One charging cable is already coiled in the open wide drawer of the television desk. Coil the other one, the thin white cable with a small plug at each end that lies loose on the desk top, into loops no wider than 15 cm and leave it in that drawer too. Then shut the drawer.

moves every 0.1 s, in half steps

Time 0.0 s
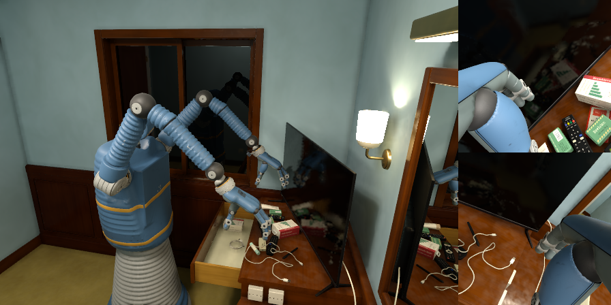C519 R520691537500600500598500479154t526483696i537667699m507668700r478668694e404554556 L570703689500600500402500521153t526517696i537333698m507332700r478331694e456566718

R498498500 L498496500
R498496500i499500500m500497500
Ri496500500m500469498r500484502
Ri493500499m501430477r500434490
Ri491500499m503414440r502406454
Rm503439433r504421417 L496496499
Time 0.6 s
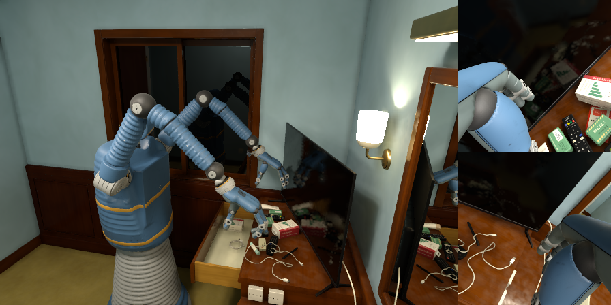C519 R520691537500600500598500478123t526483696i530667698m508596674r478600681e404554557 L570703689500600500402500521153t526517696i537333698m507332700r478331694e456566718

Rm503474452r504464426
Rm501494481
Rm500498490
Rm500500493
hold
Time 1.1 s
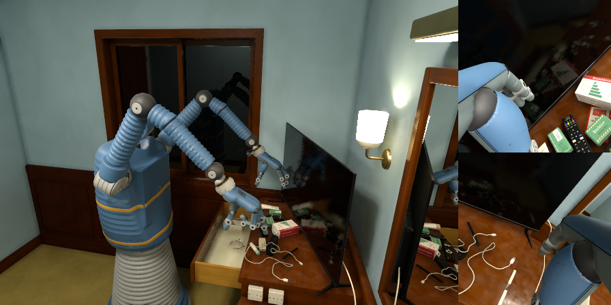C519 R520691537500600500598500478110t526482696i527667697m510570622r482565607e404554557 L570703689500600500402500521153t526517696i537333698m507332700r478331694e456566718

hold
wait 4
R510508500497488505500t500507502i500485502
R525518500496478509500t500511502i500481502
R539532499495466513500t500511501i500484501
R545536498493462514500t500512500i500488500
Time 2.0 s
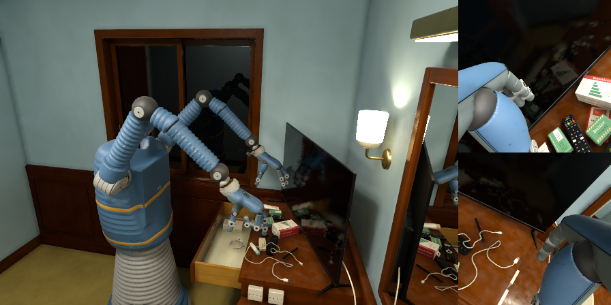C519 R524694537495600497599505490090t527493698i527648700m511570620r482564607e408558551 L570703689500600500402500521153t526517696i537333698m507332700r478331694e456566718

R545538498492458510500t500510500i500487500
R545538500493458506500t500512500i500487500
R545538500495458503500t500512500i500487500
R545540500494458501500t500511500i500488500
R547542499494456499500t500511500i500488494
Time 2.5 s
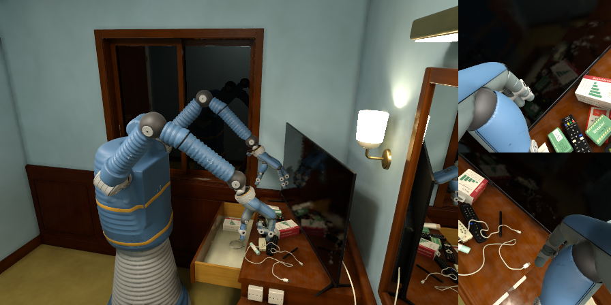C519 R534703536489599488597514522063t527510698i527629700m511570620r482564607e419572535 L570703689500600500402500521153t526517696i537333698m507332700r478331694e456566718

R548544501495456497500t500510500i502488488
R549544501496456493500t499510500i503488480
R547542499496456491500t500510498i503490485
R547542499495458489500t501510493i502490492
R547544499497458486500t502511486i501492498
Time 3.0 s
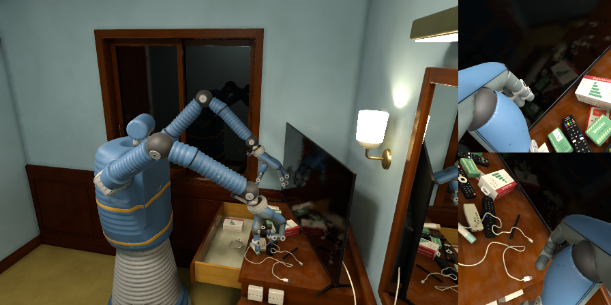C519 R546713536496598480584514553037t527527696i531609679m511570620r482564607e428589522 L570703689500600500402500521153t526517696i537333698m507332700r478331694e456566718

R548546501497458486500t502511481
R547548499496458484500t501512485
R547550499496458482500t501510491i500499500
R545552498497460480500t500508497
R541554499497460480500t500497504i501497499r500500499
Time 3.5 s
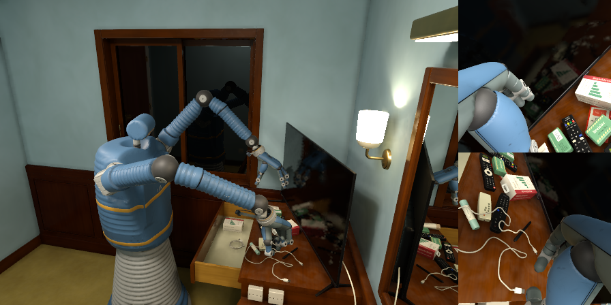C519 R558724536513597478563509577017t529544676i531604678m511570620r482564607e434610513 L570703689500600500402500521153t526517696i537333698m507332700r478331694e455566718

R536556498497462480500t501505501i502487495m500500496r500501496
R529556500498466482500t501503499i500500501m500501500r499500500
R518554500500470484500i499504502m500500501r500500501
R508550500501474485500
R500544498501476487500
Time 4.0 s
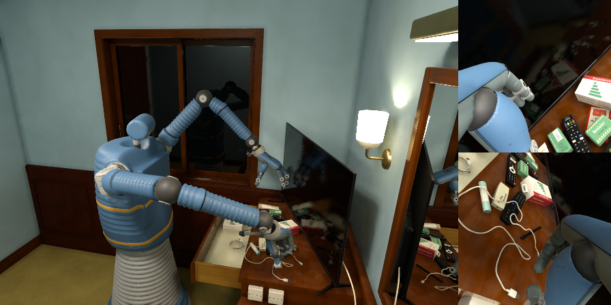C519 R565737535529594483541504591014t530547676i531603679m511570620r482565606e437630507 L570703689500600500402500521153t526517696i537333698m507332700r478331694e455566718

R496536501502480489500t499500500
R496528499501486494500
R496516501501492496500
hold
L498498502
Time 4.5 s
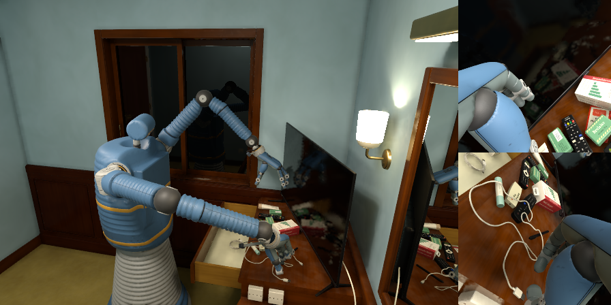C519 R566744535536593487531501595014t529547676i531603679m511570620r482565606e436638504 L570703689500600500402500521153t526517696i537333698m507332700r478331694e455566718

hold
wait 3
R497494503
R495492503
hold
hold
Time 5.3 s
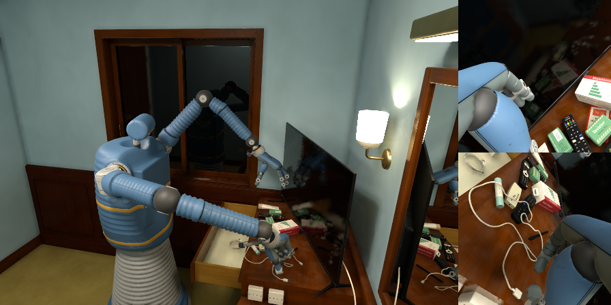C519 R565743536536593487531501595014t529547676i531603679m511570620r482565606e436638504 L570703689500600500402500521153t526517696i537333698m507332700r478331694e456566718

hold
R507514496
R517532492
R524552486502500500500
R526560486504500499500
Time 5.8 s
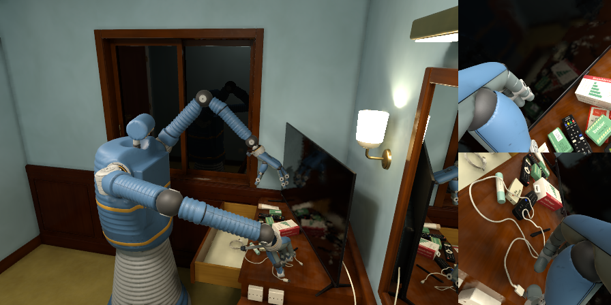C519 R568748534535593487531501595014t529547676i531603679m511570620r482565606e439643507 L570703689500600500402500521153t526517696i537333698m507332700r478331694e456566718

R520558487
R511552493
R502542500
R498530502
R497516503
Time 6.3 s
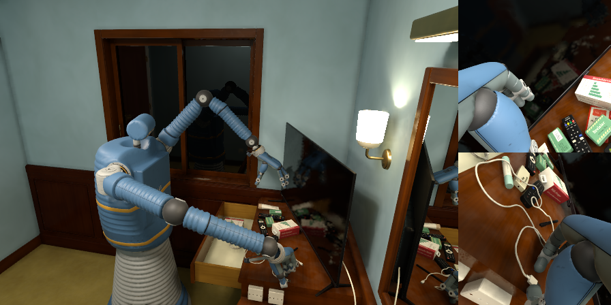C519 R571760533535593489531499595013t529547676i531603678m511570620r482565606e442655512 L570703689500600500402500521153t526517696i537333698m507332700r478331694e455566718

hold
hold
hold
hold
R494502499i499502501
hold
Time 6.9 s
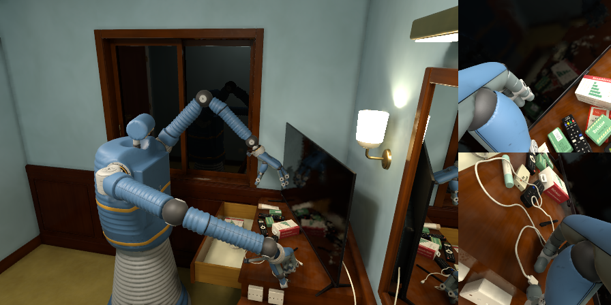C519 R571760533536593489531499595013t529547676i531602678m511570620r482565606e442655512 L570703689500600500402500521153t526517696i537333698m507332700r478331694e456566718

Ri499502502
hold
Ri499502502
R496502501
hold
R496502501t500504500i500497501
Rt500505500i500496501
Ri500496501
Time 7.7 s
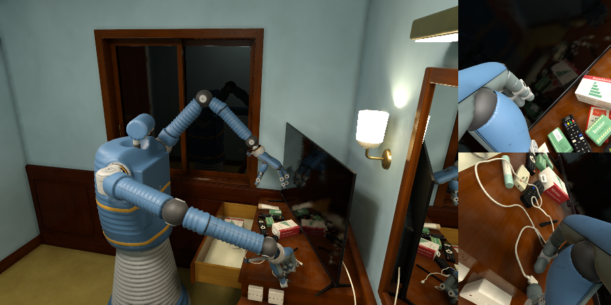C519 R571760533536593489531499595009t529550676i532601678m511570620r482565606e442655512 L570703689500600500402500521153t526517696i537333698m507332700r478331694e456566718

Rt500503500i500495500
Ri501495500
Rt500502500i501495500
Rt500503500i500495500
Rt500503500
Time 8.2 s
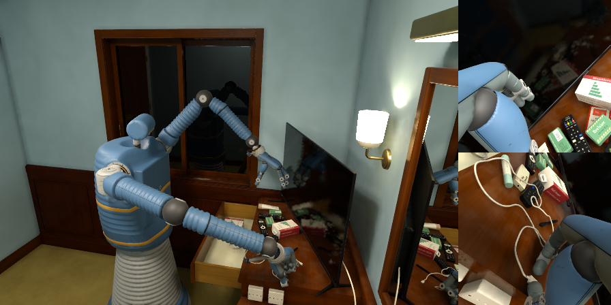C519 R572760533536593489531499595003t529554676i532595678m511570620r482565606e442655512 L570703689500600500402500521153t526517696i537333698m507332700r478331694e456566718

Rt500504500i500496501
Rt500504500i500496501
Rt500504500i500496501
Rt500504500i501495500
Rt500500499i500499499
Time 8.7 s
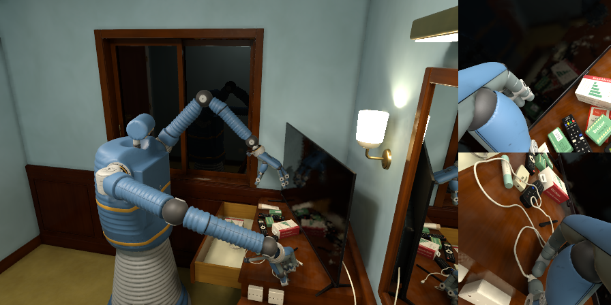C519 R572759533536593489531499595000t529558677i533592679m511570619r482565606e442655512 L570703689500600500402500521153t526517696i537333698m507332700r478331694e456566718

Rt501502498i501497498m500500497r500500497
Rt501503497i501496497m500499495r500500495
Rm500499495
Ri500496499m500500495r500500495
Rm500500495r500500495
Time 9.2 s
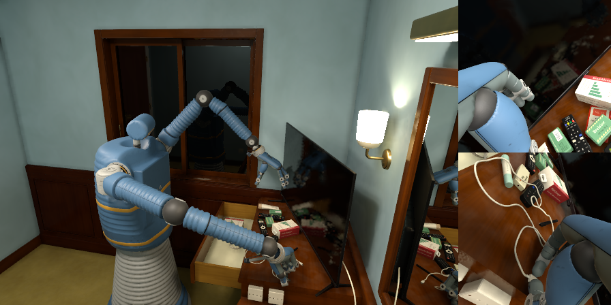C519 R572760533536593489531499595000t529557676i533592678m511569614r482565601e442655512 L570703689500600500402500521153t526517696i537333698m507332700r478331694e456566718

Rm500500495
Rm500500495r500501496
Rm500500495r500501496
R493498497m500500495r500501496
R493494497m500500495r500501496
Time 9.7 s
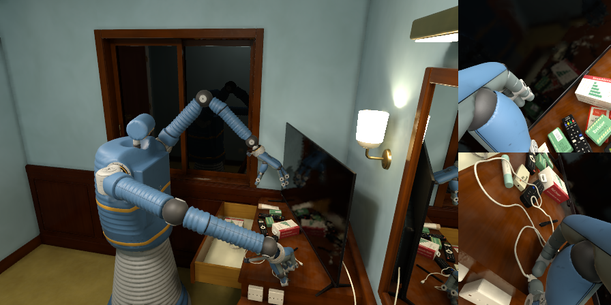C519 R572760533536593489531499595000t529557676i533592678m511570606r482566594e442655512 L570703689500600500402500521153t526517696i537333698m507332700r478331694e456566718

R493490497
R494484499m500502498r499502498
R494474501t500503499i500497499
R497468503t500502500i500498499m500501503r500500502
R497460503m500500505r500499504
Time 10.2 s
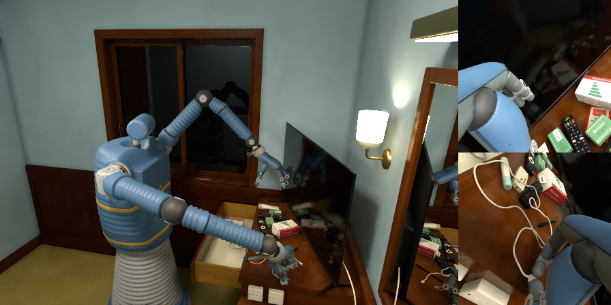C519 R571756532536593489531499595000t529557676i533591679m511571603r481568591e441652510 L570703689500600500402500521153t526517696i537333698m507332700r478331694e455566718

R497456503m500499505r500499505
R496444501m500499504
R496438501
R496452501
Ri500498499m500500501r500499501
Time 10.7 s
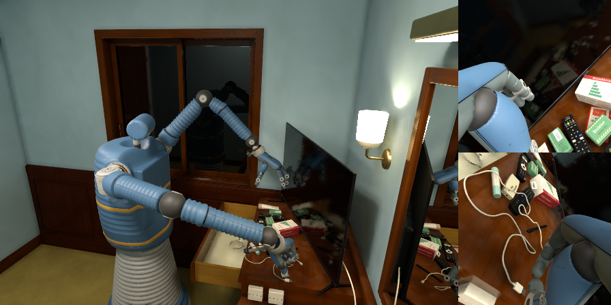C519 R571746533536592488531500595000t529559676i533590678m511570608r481567596e440644509 L570703689500600500402500521153t526517696i537333698m507332700r478331694e456566718

Rt500502499
Rt500504500i500496501m500500511r500498510
hold
Rt500495501i499507501m500500504
R498498500503508505500t500485501i498516500m500501503
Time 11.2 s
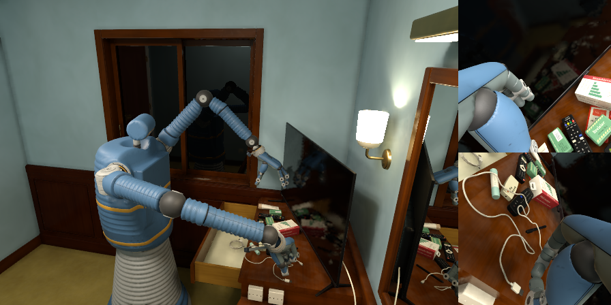C519 R571746533536593489531500595000t530562676i533587679m511569618r481565605e440644509 L570703689500600500402500521153t526517696i537333698m507332700r478331694e456566718

R500504498507516511500t500486500
R503512497510524516500
R503518497510528518500
R504518499513530520500
R503516497510532518500
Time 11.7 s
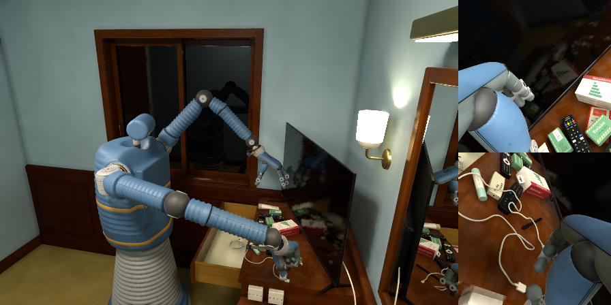C519 R572749532522597491547497588013t529547676i531603679m511570620r481565606e444648514 L570703689500600500402500521153t526517696i537333698m507332700r478331694e456566718

R502518498510530518500
R499524496507526515500
R498532498506516509500
R498538498
R494536501
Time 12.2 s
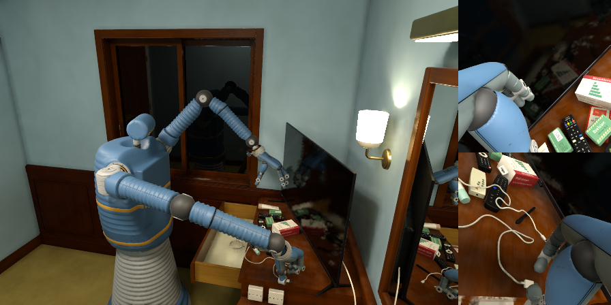C519 R572756531510599495561497579013t529547676i531603679m511570620r481565606e448655521 L570703689500600500402500521153t526517696i537333698m507332700r478331694e455566718

R494528501
R493514504498500498500
hold
hold
hold
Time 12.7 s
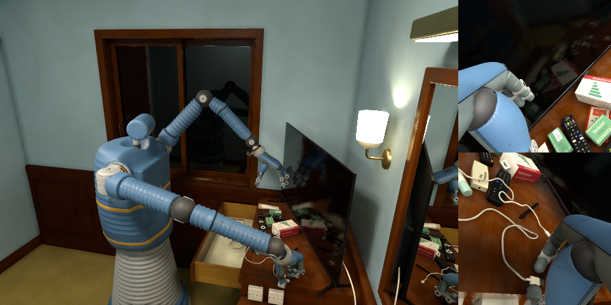C519 R572760531511599495561498579013t529547676i531603679m511570620r481565606e449658522 L570703689500600500402500521153t526517696i537333698m507332700r478331694e455566718

hold
hold
Rt500506500i501496500
Rt500507500i501495500
hold
Ri500495500
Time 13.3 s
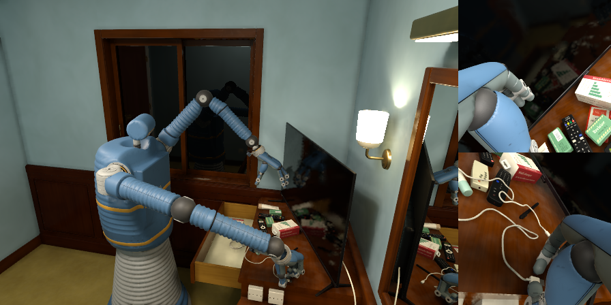C519 R572760531511599495561498579005t530554676i532598678m511570620r481565606e449658522 L570703689500600500402500521153t526517696i537333698m507332700r478331694e455566718

Ri500495500
Rt500501500i500495500
Rt500502500i501495500
Rt500503500i501495500
Rt500499500i500499500
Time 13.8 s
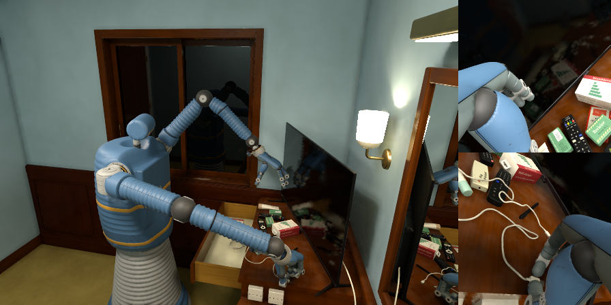C519 R572760531511599495561498579000t530555676i533592679m511570620r481565606e449658522 L570703689500600500402500521153t526517696i537333698m507332700r478331694e455566718

Rt500501499i500499499m500500499r500500499
Rt500503498i500498498m500499495r500500495
hold
Rt500504499i500497499m500499495r500500495
Rm500500495r500501495
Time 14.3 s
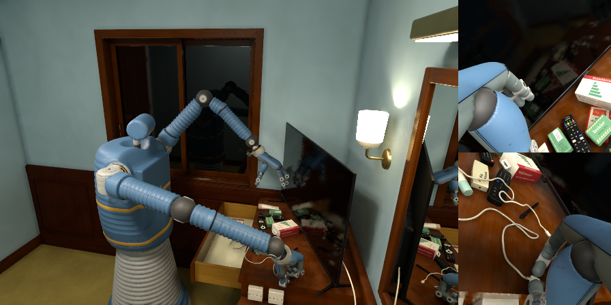C519 R572760531511599494561498579000t530557675i533592678m511569614r481565600e449658522 L570703689500600500402500521153t526517696i537333698m507332700r478331694e455566718

Rm500500495
R492496502i501496499m500500495r500501496
Rm500500495r500501496
Rm500500495r500501496
Rm500500495r500501496
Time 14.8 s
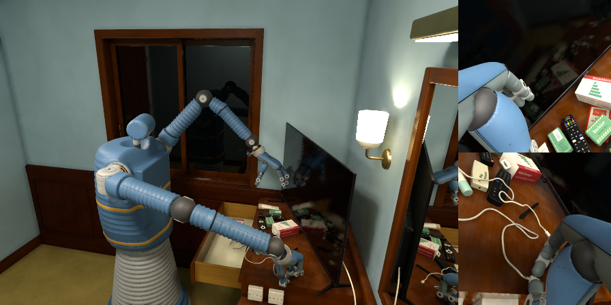C519 R572760531511599494561498579000t530557675i533591679m511570606r481567593e449658522 L570703689500600500402500521153t526517696i537333698m507332700r478331694e455566718

R492492502
R492488502i500496498m500501497r500502497
R492484502
R493478504t501504499m500502498
R493474504
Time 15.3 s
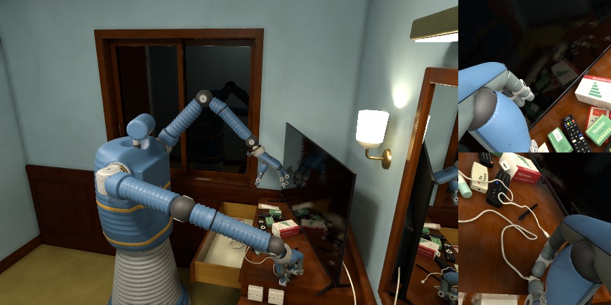C519 R572758531511599494561498579000t530557676i533591678m511571602r481569590e448657522 L570703689500600500402500521153t526517696i537333698m507332700r478331694e455566718

R492472502
R492472502
R494468499
R494460501
R494458501
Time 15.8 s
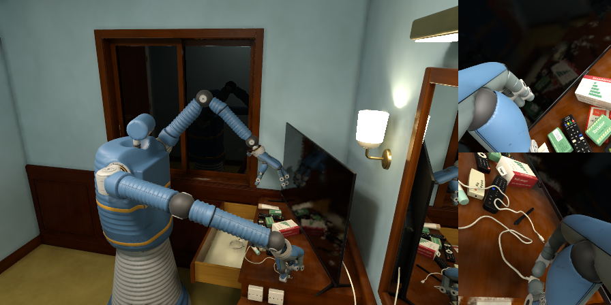C519 R572752531511599494561498579000t530557676i533591678m511572601r481569590e448652520 L570703689500600500402500521153t526517696i537333698m507332700r478331694e455566718

R493468504
R495480503
hold
hold
hold
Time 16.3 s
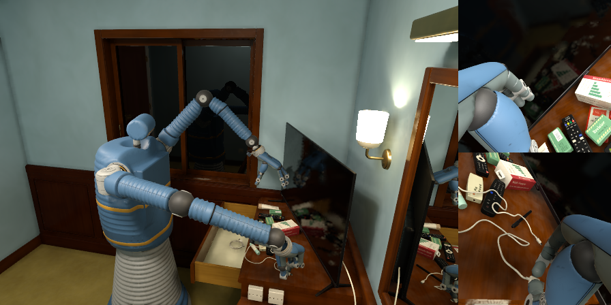C519 R572749531511599494561498579000t530557676i533591678m511572601r481569590e447649519 L570703689500600500402500521153t526517696i537333698m507332700r478331694e455566718

R491462512501508506500
R487426524502518510500
R485386534504526516500
R480372539504530518500e500418516
R480370539506532517500e501420522
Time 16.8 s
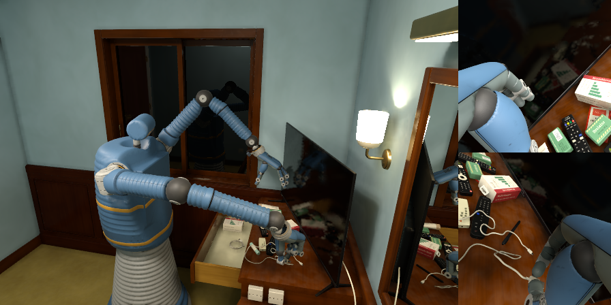C519 R570731537501600496573502568000t530557676i533591678m511572601r481569590e445634518 L570703689500600500402500521153t526517696i537333698m507332700r478331694e455566718

R480372539506534517500
R480372537508534517500
R480368537508536517500
R479368535507536515500
R479368535507538513500
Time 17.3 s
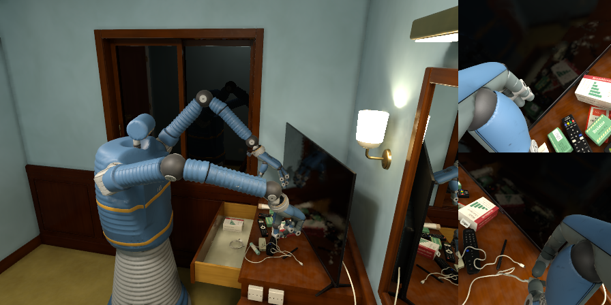C519 R565703545490599503589508545000t530557676i533591678m511572601r481569590e440610522 L570703689500600500402500521153t526517696i537333698m507332700r478331694e456566718

R479370534507540513500
R479370534507540511500
R479370532508542508500
R479370532510542506500
R478370528510542506500
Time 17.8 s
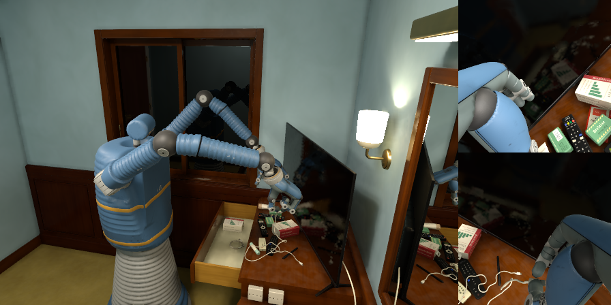C519 R561675553487598515598511514000t530557676i533591678m511572601r481569590e432587531 L570703689500600500402500521153t526517696i537333698m507332700r478331694e456566718

R477370526512542506500e477444544
R477374526511540504500
R477376524513540501500
R477378524515540501500
R477378524516540498500
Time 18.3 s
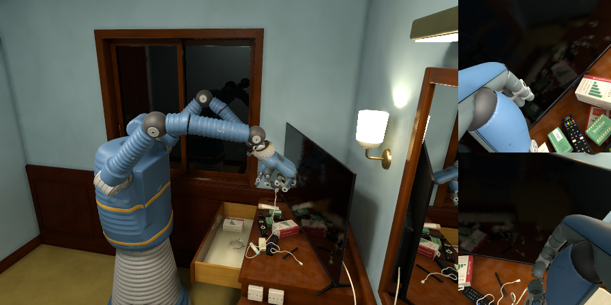C519 R557647559492596529598513483000t530557676i533591678m511572601r481569590e420570540 L570703689500600500402500521153t526517696i537333698m507332700r478331694e456566718

R477382524518540498500
R477384524520538497500
R478386521522538497500
R479388523524536497500
R478392521525536494500
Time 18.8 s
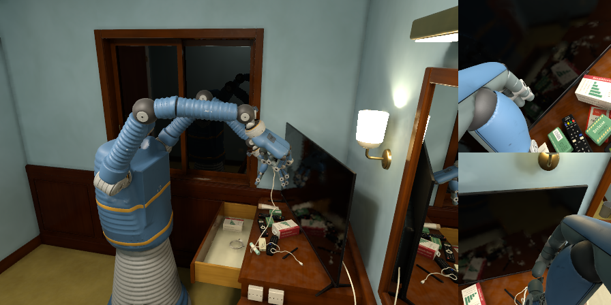C519 R553622565507589545589515457000t530557676i533591678m511572601r481569590e408558549 L570703689500600500402500521153t526517696i537333698m507332700r478331694e456566718

R478394521525534494500
R480398519527532494500
R482400519532530495500
R485404516534528494500
R486406511534528494500e485494497
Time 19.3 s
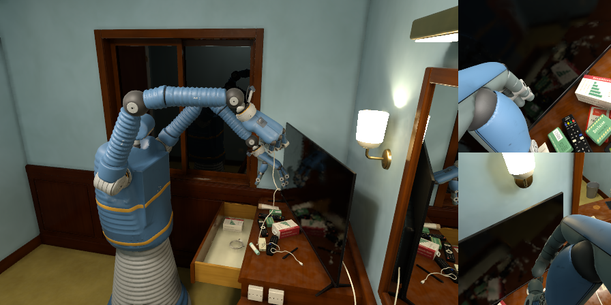C519 R551599571524576560576523440000t530557676i533591678m511572601r481569590e398551554 L570703689500600500402500521153t526517696i537333698m507332700r478331694e456566718

R488410511533526492500e487496495
R490412510535524492500e488498494
R492416510537522493500
R494416508539522493500
R495418505539520493500
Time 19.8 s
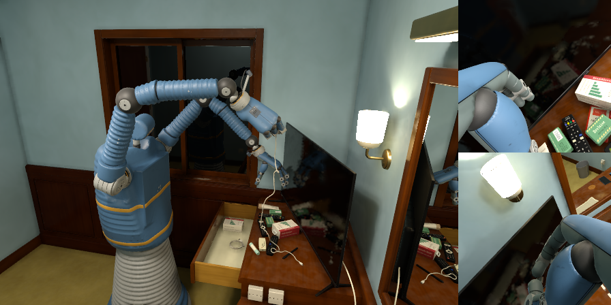C519 R551580574540556573566538435000t530557676i533591678m511572601r481569590e391548554 L570703689500600500402500521153t526517696i537333698m507332700r478331694e456566718

R497422505539520493500
R499424504541518493500
R501428504542516495500
R500430502542514495500
R502430502542514495500
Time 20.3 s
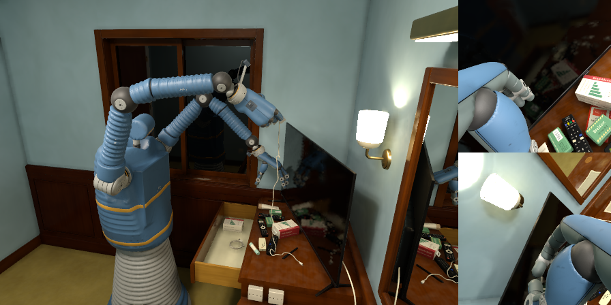C519 R552564575551532580559554440000t530557676i533591678m511572601r481569590e387547551 L570703689500600500402500521153t526517696i537333698m507332700r478331694e456566718

R502430502544514494500
R503430503544512494500
R503432503544510494500
R505434503544510496500
R505438503544508496500
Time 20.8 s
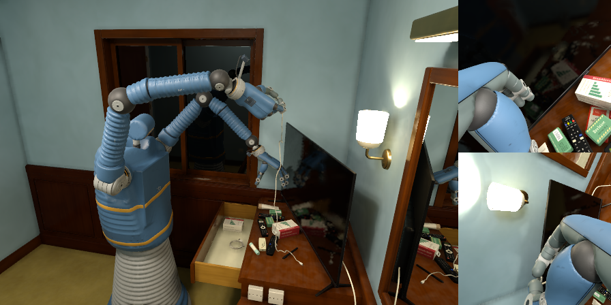C519 R554546576560500580556571457000t530557676i533591678m511572601r481569590e385547548 L570703689500600500402500521153t526517696i537333698m507332700r478331694e456566718

R503442503542506496500
R500458502530504497500
hold
R496492501
hold
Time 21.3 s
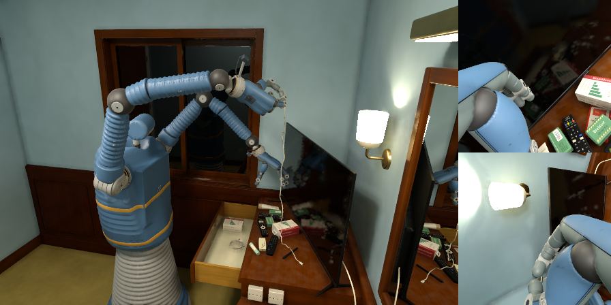C519 R555539576562487577556577468000t530557676i533591678m511572601r481569590e385548546 L570703689500600500402500521153t526517696i537333698m507332700r478331694e456566718

hold
hold
hold
hold
R494498499
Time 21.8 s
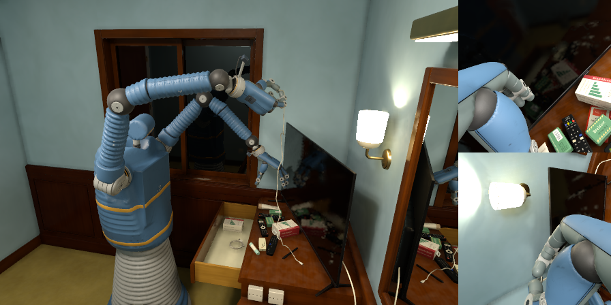C519 R555539576562487577556577468000t530557676i533591678m511572601r481569590e385548545 L570703689500600500402500521153t526517696i537333698m507332700r478331694e456566718

hold
hold
R496496499
hold
hold
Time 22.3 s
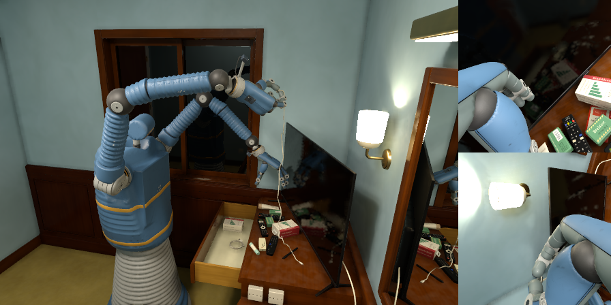C519 R555539576562487577556577468000t530557676i533591678m511572601r481569590e385548545 L570703689500600500402500521153t526517696i537333698m507332700r478331694e456566718

hold
hold
hold
hold
hold
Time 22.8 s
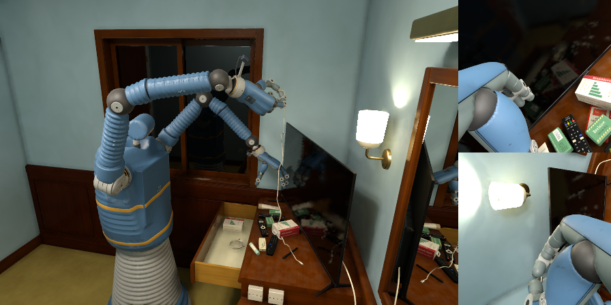C519 R555539576562487577556577468000t530557676i533591678m511572601r481569590e385548545 L570703689500600500402500521153t526517696i537333698m507332700r478331694e456566718

hold
R498482500512502499500
R500468502525504500500
R501452504537504500500
R501446506543504500500
